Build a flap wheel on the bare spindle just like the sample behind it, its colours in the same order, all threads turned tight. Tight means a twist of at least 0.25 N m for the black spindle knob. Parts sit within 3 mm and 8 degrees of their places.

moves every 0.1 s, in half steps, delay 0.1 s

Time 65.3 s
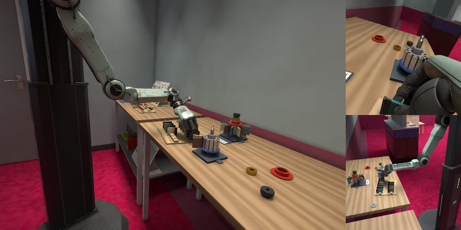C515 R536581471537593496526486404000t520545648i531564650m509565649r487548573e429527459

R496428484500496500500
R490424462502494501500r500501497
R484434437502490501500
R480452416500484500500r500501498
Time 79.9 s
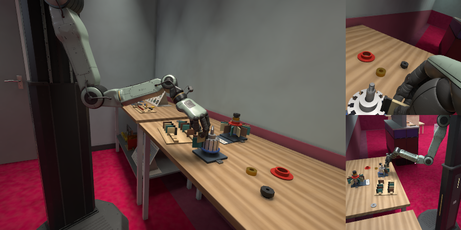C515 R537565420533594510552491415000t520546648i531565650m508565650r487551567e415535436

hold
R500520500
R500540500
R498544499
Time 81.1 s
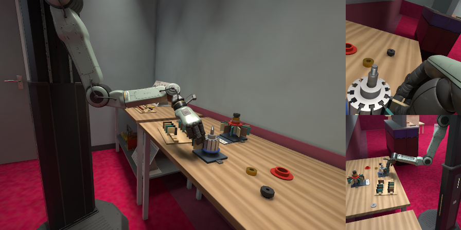C515 R535576425535594498520491402000t520546648i531565650m508565650r487551567e420533441

R498500522500534500500
R498500515
R500500504501500503500
R499500497501490503500
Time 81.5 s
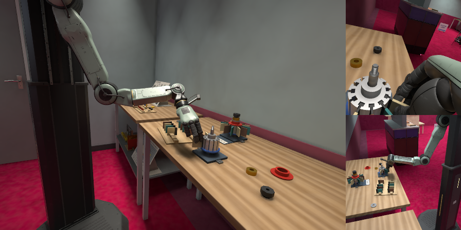C515 R535576428534594493506490401000t520546648i531565650m508565650r487551567e425531444

R499500495502486501500
R499500497500490500500
hold
hold
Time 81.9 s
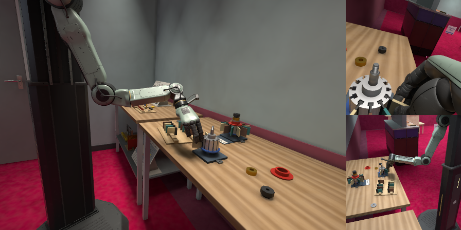C515 R535576428534594495512491401000t520546648i531565650m508565650r487551567e423532443

Rt500510497i498494498m500495497
Rt500503499i499498499m500498499
Rt500499500i501500500m500501500
Ri500501500
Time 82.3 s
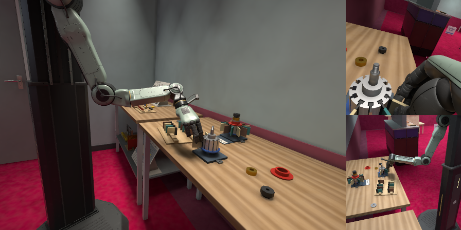C515 R534575428534594495512491401002t520544648i531566650m508565650r487551567e423532443

Ri500501500m500501500
Rt500499500i500501500m500501500
Rt500497500i500503500m500503500
Rt500495500i500505500m500504500
Rt500497500m500505500r500499502
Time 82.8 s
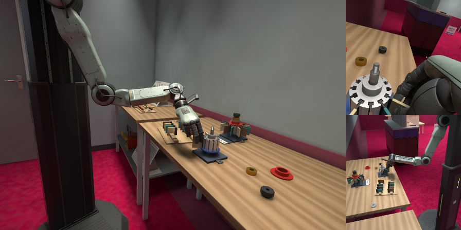C515 R534576428534594495512491401009t519541648i531570650m508569650r487551567e423532443

Ri500503500r500498506
R500496500r500499508
R500478500m500501500r500499507
R500458504r500499506
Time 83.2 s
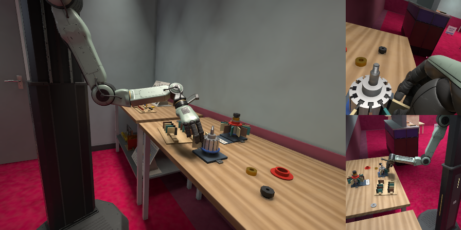C515 R535574428534594495513491401014t519540648i531572650m508572650r487549575e423532443

R500448523500498500500r500499504
R499452548500496500500
R499476576498494499500r500500501
R497502594497492501500r500500501
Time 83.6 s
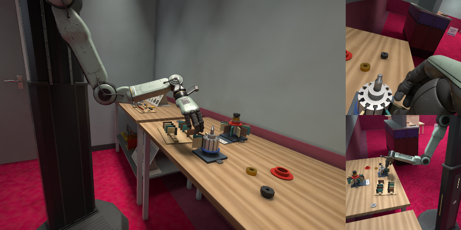C515 R534565441535594496516490402014t520540648i531573650m508573650r487548579e425531446

R497518603497492501500
R498520601498492499500
R498520601498492499500
R496520600498492499500i499500500
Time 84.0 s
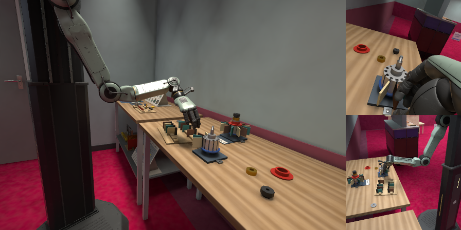C515 R534569461535593496521487403014t520540648i531573650m508573650r487548580e426529454

R496522596498492499500
R497524587500492500500
R498526562500494500500
R499524537
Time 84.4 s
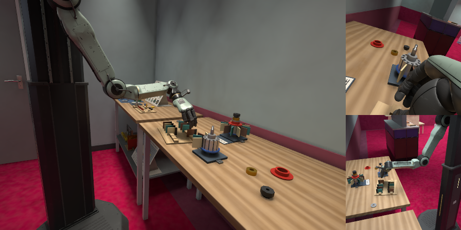C515 R533575480536593495526485405014t520540648i530573650m508573650r487548580e429526462

R500512516503498499500
hold
hold
hold
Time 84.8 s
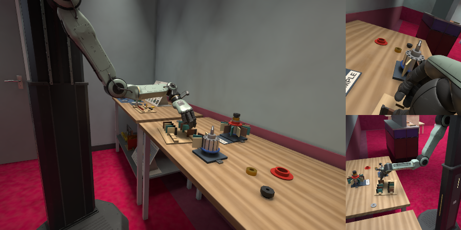C515 R533576482537593497526486405014t520540648i530573650m508573650r487548580e429526463

R501520498
R501536498
R498536499
R498526499
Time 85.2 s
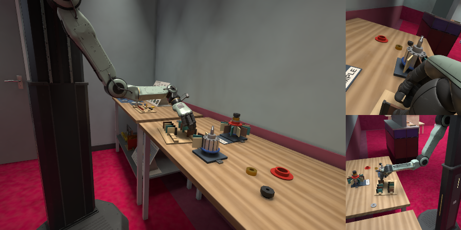C515 R533582481537593497526486405014t520540648i530573650m508573650r487548580e429526463

R500514500
R500504500
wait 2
Rt500501500i500498500m500498500
Rt500504500i500495500m500495500
